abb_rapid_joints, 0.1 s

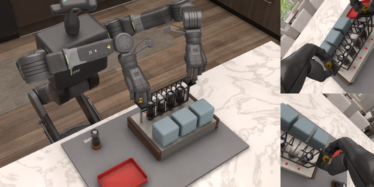R joints 134 15 -97 88 89 -88 80, 529 -12 186, -1 0 -100, 99 -16 -1, 17, tips 17 30 124, 24 61 125, 6 62 125, -9 40 61, -21 40 55. L joints 128 49 -92 88 104 -74 8, 552 218 187, -1 0 -100, -84 55 1, 16, tips 14 -30 124, 25 -62 126, 6 -62 125, -9 -40 61, -21 -40 55. Torso joints 198. Base. Camera 1252 -612 1076, -57 47 -67, 64 77 -1
T_ROB_R: MoveAbsJ [134.5,15.3,-97.4,87.7,88.7,-88.0,80.0], vmax, fine, tool0;
T_ROB_R: g_MoveTo 16.7;
T_ROB_R: Set_thumb [16.7,29.8,124.0];
T_ROB_R: Set_index [24.2,61.1,125.3];
T_ROB_R: Set_middle [5.5,61.9,125.4];
T_ROB_R: Set_ring [-9.5,40.1,61.3];
T_ROB_R: Set_little [-20.7,40.0,55.4];
T_ROB_L: MoveAbsJ [127.5,49.4,-92.1,88.0,104.1,-74.3,8.4], vmax, fine, tool0;
T_ROB_L: g_MoveTo 16.4;
T_ROB_L: Set_thumb [13.6,-30.3,123.9];
T_ROB_L: Set_index [24.9,-61.7,125.6];
T_ROB_L: Set_middle [5.9,-61.7,124.9];
T_ROB_L: Set_ring [-9.5,-40.3,60.7];
T_ROB_L: Set_little [-20.5,-39.8,54.6];
Set_torso [198.1];
Set_base [0.0,0.0,0.0];

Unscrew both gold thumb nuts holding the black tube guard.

T_ROB_R: MoveAbsJ [129.2,23.6,-91.2,90.8,91.3,-75.9,50.0], vmax, fine, tool0;
T_ROB_R: g_MoveTo 1.7;
T_ROB_R: Set_thumb [15.7,49.8,117.0];
T_ROB_R: Set_index [21.7,49.6,121.6];
T_ROB_R: Set_middle [5.5,50.1,120.4];
T_ROB_R: Set_ring [-9.5,40.1,58.4];
T_ROB_R: Set_little [-20.7,40.0,53.4];
T_ROB_L: MoveAbsJ [134.5,46.6,-99.7,94.9,90.6,-78.6,45.8], vmax, fine, tool0;
T_ROB_L: g_MoveTo 1.0;
T_ROB_L: Set_thumb [17.8,-51.2,116.9];
T_ROB_L: Set_index [21.6,-49.1,121.6];
T_ROB_L: Set_middle [5.3,-51.9,121.1];
T_ROB_L: Set_ring [-9.5,-40.3,58.6];
T_ROB_L: Set_little [-20.5,-39.8,52.5];
Set_base [-0.1,0.0,0.0];
